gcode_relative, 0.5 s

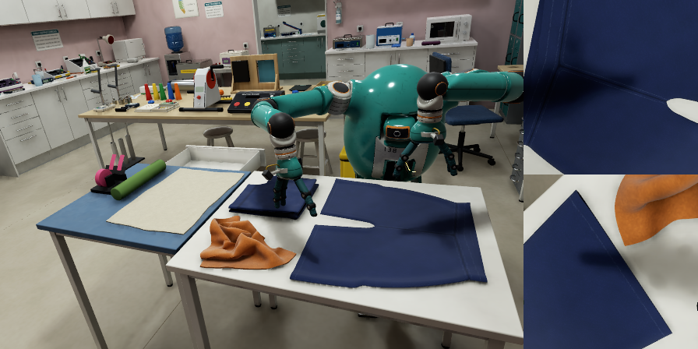R 581 -400 959, 17 11 -98, -73 -66 -20, 126, tips 0 -75 146, 12 74 147, -12 74 147. L 515 -35 1021, 0 0 -100, 0 -100 0, 126, tips 0 75 145, 12 -74 147, -12 -74 147. Base. Camera 1475 -354 1476, -90 -13 -41, -10 99 -10

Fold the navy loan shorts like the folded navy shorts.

T1 G91 G1 X33.4 Y21.7 Z7.9 A-10.2 B-0.3 C22.3 S126.1
